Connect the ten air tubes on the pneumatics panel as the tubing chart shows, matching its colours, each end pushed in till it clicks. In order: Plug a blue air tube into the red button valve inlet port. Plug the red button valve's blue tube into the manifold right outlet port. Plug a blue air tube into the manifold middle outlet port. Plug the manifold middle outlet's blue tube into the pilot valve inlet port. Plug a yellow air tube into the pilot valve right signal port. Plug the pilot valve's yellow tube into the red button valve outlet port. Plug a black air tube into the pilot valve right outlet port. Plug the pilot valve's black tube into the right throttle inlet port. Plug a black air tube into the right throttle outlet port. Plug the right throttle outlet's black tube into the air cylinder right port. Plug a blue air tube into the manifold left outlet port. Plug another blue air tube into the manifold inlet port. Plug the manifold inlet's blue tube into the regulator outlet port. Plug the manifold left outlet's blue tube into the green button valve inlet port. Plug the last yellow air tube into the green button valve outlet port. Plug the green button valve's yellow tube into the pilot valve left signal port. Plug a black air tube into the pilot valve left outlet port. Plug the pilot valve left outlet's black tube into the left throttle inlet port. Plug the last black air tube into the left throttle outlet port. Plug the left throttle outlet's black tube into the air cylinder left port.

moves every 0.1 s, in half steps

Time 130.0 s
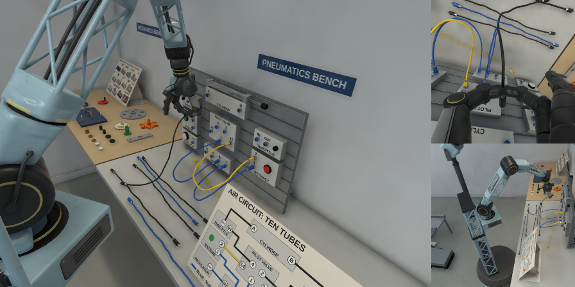C529 R481610505511598516422499562000t500488659i530594677m500509661r470594676e466479398

R586588468501520496500
R589588473503520497500
R588586480503518497500
R566564493501512496500
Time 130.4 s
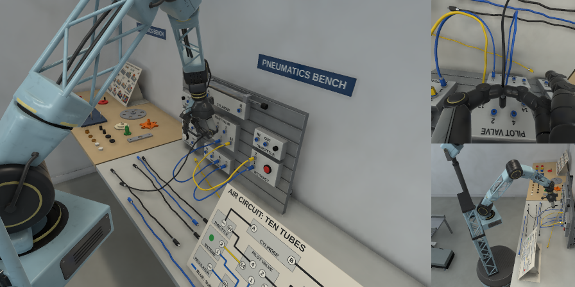C529 R500629500515598515431500573000t500488659i530594677m500509661r470594676e474486402

R540538504500506497500
R517516508501502499500
R507506504
R503500503
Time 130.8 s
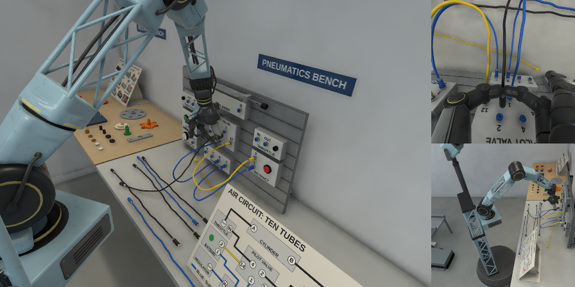C529 R504633501516598515433500574000t500488659i530594677m500509661r470594676e477490405

hold
hold
hold
hold
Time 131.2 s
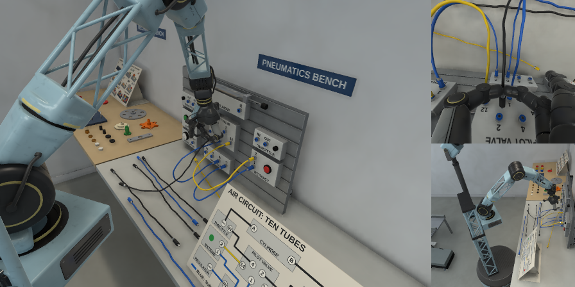C529 R504633501516598515433500574000t500488659i530594677m500509661r470594676e477490405

hold
hold
R503498500
R506496503
